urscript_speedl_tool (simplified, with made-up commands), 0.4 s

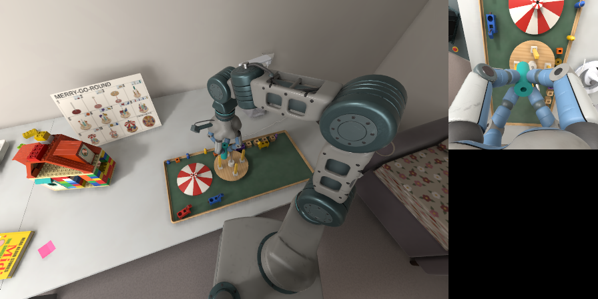R 1 524 383, -1 100 0, 40 0 92, 22, tips 0 -20 157, 20 0 157, 0 21 157, -21 0 157. Base. Head 8 55. Camera 1526, 0 82 57, 100 0 0

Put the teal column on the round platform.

speedl(in_tool([-0.025, 0.128, -0.056, 0.00, 0.00, 0.00]), a=5)
rq_move(243)
set_thumb([0.000, 0.000, 0.000])
set_index([0.000, 0.000, 0.000])
set_middle([0.000, 0.000, 0.000])
set_ring([0.000, 0.000, 0.000])
set_base([0.000, 0.000, 0.000])
set_head([0.00, 0.00])
